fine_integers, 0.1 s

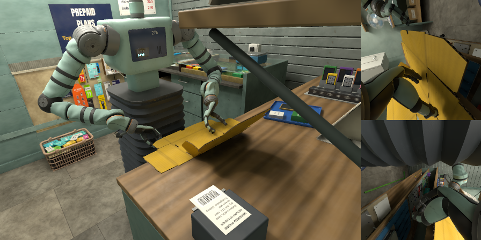R 253 -130 825, 66 12 -74, -8 99 9, 8, tips 13 29 104, 18 49 105, 3 49 105. L 403 105 878, 80 6 -60, -2 100 6, 69, tips 12 2 105, 17 -80 105, 3 -80 105. Base. Camera 955 -521 1311, -72 55 -43, 63 78 -6
25303,-12986,82485,-562,24143,1459,762,1312,2902,10430,1789,4945,10484,274,4903,10456,40285,10503,87804,86,22100,853,6923,1230,172,10451,1689,-8042,10518,341,-7979,10516,0,0,0

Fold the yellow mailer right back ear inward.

25970,-8703,81716,-512,23606,1640,832,1305,2890,10431,1832,4917,10509,357,4973,10541,40048,10668,87055,363,22212,1145,6794,1236,190,10455,2984,-7735,10518,347,-7978,10518,-1,-1,0
